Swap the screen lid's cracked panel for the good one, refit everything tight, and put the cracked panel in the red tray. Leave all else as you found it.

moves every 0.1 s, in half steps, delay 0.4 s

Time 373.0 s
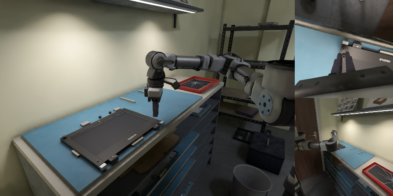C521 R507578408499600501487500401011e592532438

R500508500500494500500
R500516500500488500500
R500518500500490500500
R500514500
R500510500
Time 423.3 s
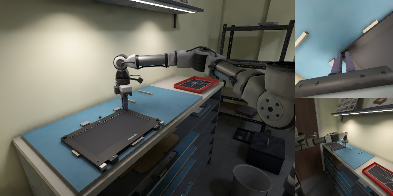C521 R468584438500600500543500410011e559524431

R499500498500486500500
R500500500500446500500
R500500500500404500500
R501500502500378500500
R500500500500374500500
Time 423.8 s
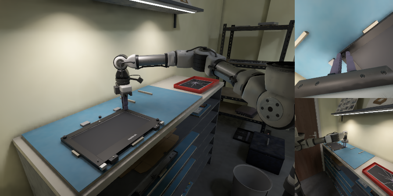C521 R468583438500600500546500411021e559524431

R500500500500372500500
R500500500500372500500
R500500500500372500500e499518503
R500500500500372500500
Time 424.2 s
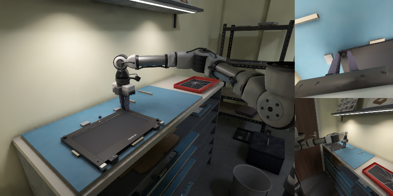C521 R468583438500600500591500458021e559526432

R500500500500372500500
R500500500500374500500
R500500500500374500500
R498500501500372500500
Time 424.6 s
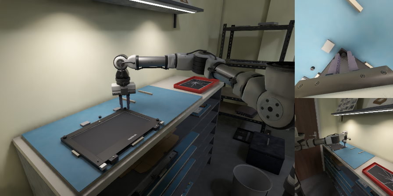C521 R468584438500600500584500554021e559529432

R500500500500372500500
R500500500500372500500
R500500500500372500500
R500500500500372500500
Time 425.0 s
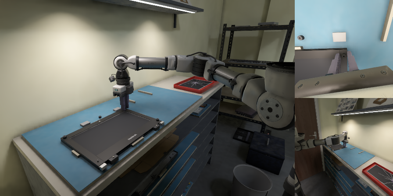C521 R468583438500600500512500599021e559531432

R500500500500372500500
R500500500500372500500
R500500500500374500500
R500500500500374500500
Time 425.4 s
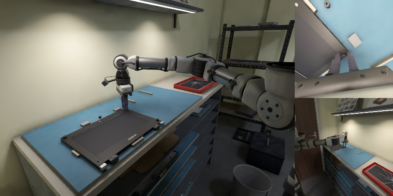C521 R468583438499600500438499579021e559532433

R500500500500372500500
R500500500500372500500
R500500500500372500500
R500500500500380500500
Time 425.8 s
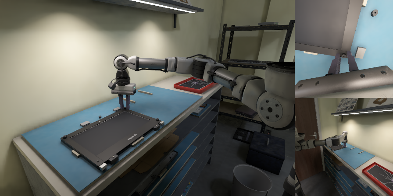C521 R468583438499600500400499491021e559533433

R500500500500422500500
R500500500502468499500
hold
hold
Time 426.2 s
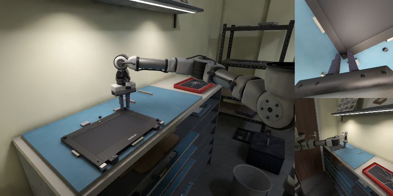C521 R468583438499600500436499423021e559534433

hold
R500500500500500500486
hold
hold
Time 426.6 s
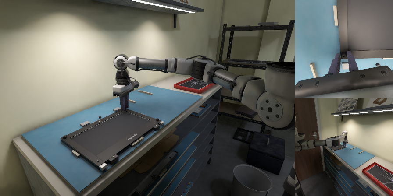C521 R468583438500600501456500410021e558534433

hold
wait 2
R500500500500528500500
R500500500498574501496
R500500500498612501500e498504501
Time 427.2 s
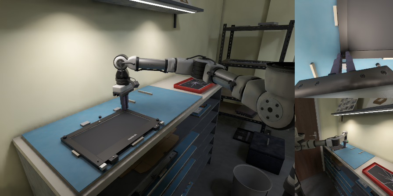C521 R468583438500600501456500410011e558534433

R500500500500626500500
R500500500500628500500
R500500500500628500500
R500500500500628500500
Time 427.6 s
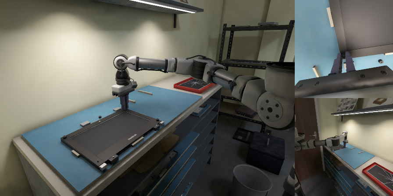C521 R468583438499600500429500429011e559534433

R500500500500630500500
R500500500500630500500
R500500500500628500500
R500500500500628500500
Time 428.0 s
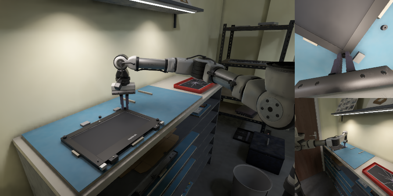C521 R468583438500600500401500511011e558533433

R500500500500628500500
R500500500500628500500
R500500500500628500500
R500500500500630500500e500498500
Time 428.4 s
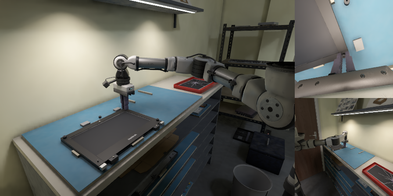C521 R468583438500600500456500590011e559531432

R500500500500630500500
R500500500500628500500
R500500500500628500500
R500500500500628500500
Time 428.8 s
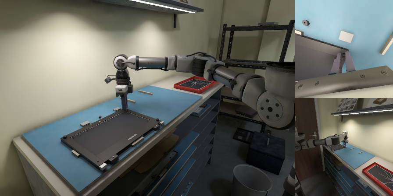C521 R468583438500600500532500595011e559530432

R500500500500628500500
R500500500500628500500
R500500500500628500500
R500500500500628500500
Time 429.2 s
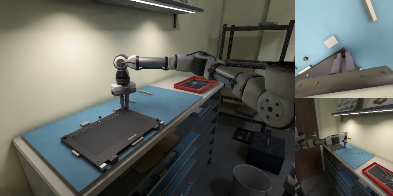C521 R468583438499600500594501534011e559528432

R500500500500630500500
R500500500500602500500
R500500500500554500500
hold
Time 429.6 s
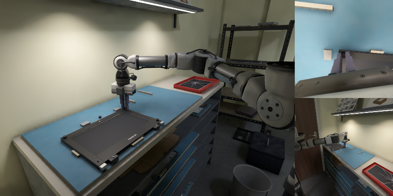C521 R468583438499600500585501448011e559526432

hold
hold
R500500500500498500510
R500500500500496500500
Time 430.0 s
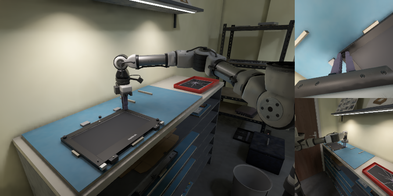C521 R468583438499600500543501410011e559524431

R500500500500494500500
R500500500500486500500
R500500500500448500500
R500500500500404500500
R500500500500378500500
